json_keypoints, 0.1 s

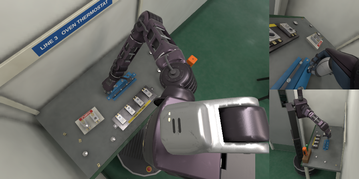R 337 -233 866, 0 0 -100, 51 86 0, 5, tips 13 31 105, 20 48 105, 5 48 106, -8 34 52, -18 33 48. Base. Camera 186 53 1824, 1 -32 -95, -97 -23 6
{"arm": {"points": [337.2, -232.8, 985.8, 330.7, -243.4, 865.8, 343.2, -221.9, 865.8], "thumb": [13.0, 30.9, 104.7], "index": [20.0, 48.4, 105.2], "middle": [5.2, 48.3, 105.7], "ring": [-8.1, 33.8, 52.4], "little": [-17.8, 33.0, 47.6]}, "base": [0.0, 0.0, 0.000]}

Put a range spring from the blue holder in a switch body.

{"arm": {"points": [318.2, -204.4, 1005.0, 312.8, -212.8, 885.0, 323.0, -195.6, 885.0], "thumb": [12.9, 37.4, 103.1], "index": [19.2, 46.3, 104.9], "middle": [5.3, 43.9, 103.9], "ring": [-8.1, 34.8, 51.1], "little": [-17.2, 33.0, 46.8]}, "base": [0.1, 0.0, 0.000]}
